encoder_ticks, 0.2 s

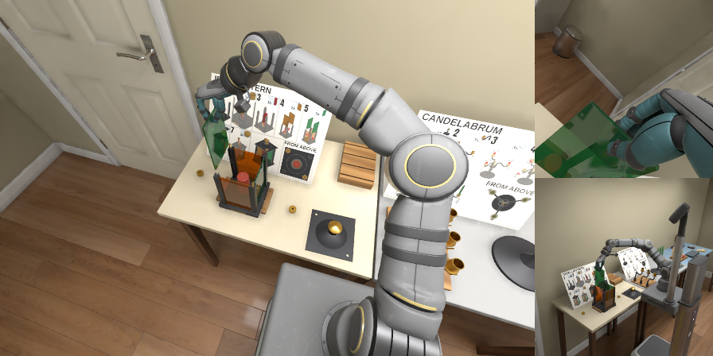R joints 2 51 81 71 -32 55 -26, 399 427 342, 0 11 -99, 3 99 11, 0, tips 13 34 104, 21 44 105, 6 44 105. Torso joints 567. Base. Head 16 56. Camera 8 179 747, 54 15 -83, 28 -96 0
2075,2627,2966,2859,1682,2670,1752,0,13,34,104,21,44,105,6,44,105,567,0,0,2048,2230,2686

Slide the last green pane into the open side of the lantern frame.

2094,2620,2962,2898,1677,2629,1770,1,18,64,87,16,27,97,4,29,96,568,0,0,2048,2230,2686
